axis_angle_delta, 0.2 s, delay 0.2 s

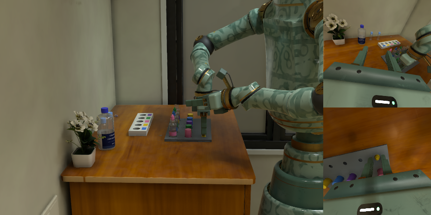R 376 -102 38, -1 0 -100, 20 98 0, 24. L 442 78 197, 70 -68 -21, -70 -71 -1, 52. Base. Camera 666 1384 520, -8 -96 -25, -100 9 -2

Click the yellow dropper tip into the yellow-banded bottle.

right position: 0.1 0.0 -1.1; rotation: 0.71 -0.67 0.21 0.1
left position: 0.0 0.0 0.0
base: 0.0 0.0 0.0
